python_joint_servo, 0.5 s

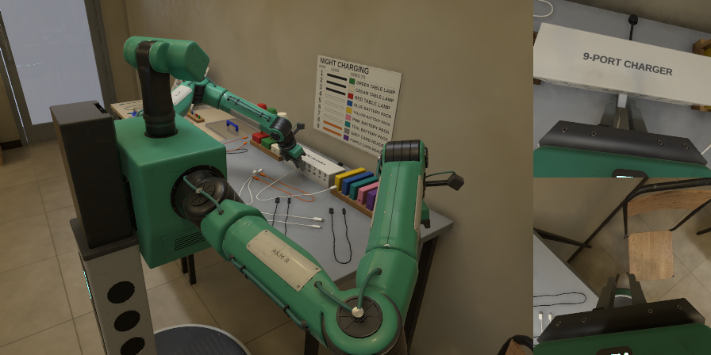R joints 122 90 -101 125 -91 102 -112, 427 -485 217, 21 -14 -97, -57 -82 0, 25. L joints 104 44 -118 103 66 -55 69, 686 237 50, 50 -1 -87, -1 -100 1, 22. Torso joints 537. Base. Camera -223 -883 723, 49 74 -45, 83 -55 1
right.servo_j([2.135, 1.576, -1.755, 2.185, -1.595, 1.787, -1.954])
right.gripper.move(0.025)
left.servo_j([1.807, 0.767, -2.060, 1.791, 1.156, -0.960, 1.202])
left.gripper.move(0.022)
torso.move(0.537)
base.move(0.000, 0.000, 0.000)

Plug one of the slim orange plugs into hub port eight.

right.servo_j([2.136, 1.575, -1.754, 2.184, -1.594, 1.788, -1.954])
left.servo_j([1.885, 0.785, -2.057, 1.872, 1.170, -1.107, 1.400])
torso.move(0.536)
